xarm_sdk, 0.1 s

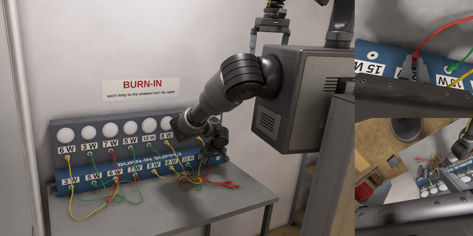R 313 48 634, 0 0 -100, 0 100 0, 110. L 608 131 50, 48 12 -87, -24 97 0, 11. Base. Camera -603 600 712, 92 -23 -32, -23 -97 5
right.set_servo_cartesian([313.2, 48.1, 634.3, 180.0, 0.0, -180.0])
right.set_gripper_position(850)
left.set_servo_cartesian([608.1, 131.3, 49.8, 179.8, 29.8, -166.4])
left.set_gripper_position(87)
base.move(0.0, 0.0, 0.0)

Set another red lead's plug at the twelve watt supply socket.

right.set_servo_cartesian([312.8, 48.2, 634.3, 180.0, 0.0, -180.0])
left.set_servo_cartesian([621.1, 134.5, 49.6, 180.0, 30.5, -166.3])
left.set_gripper_position(2)
